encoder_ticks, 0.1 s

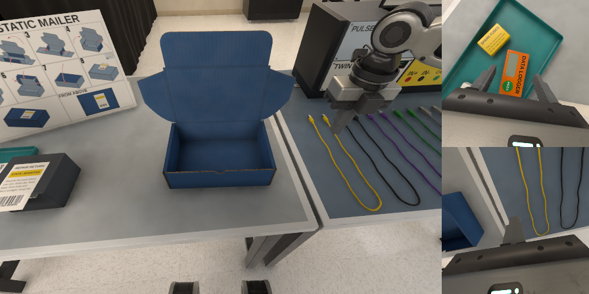R joints 91 60 -89 104 91 -92 44, 436 -281 122, 0 0 -100, 0 -100 0, 0. L joints 84 65 -99 50 68 -83 104, 410 678 58, -21 45 -87, 90 43 0, 78. Torso joints 385. Base. Head -1 50. Camera 117 -1 434, 65 -1 -76, -2 -100 0
3080,2726,1037,3232,3083,1004,2552,0,3000,2793,924,2612,2819,1101,3234,78,385,0,0,2048,2037,2614

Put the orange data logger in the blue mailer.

3080,2726,1037,3232,3083,1004,2552,0,2965,2776,927,2586,2828,1131,3238,78,385,0,0,2048,2036,2614
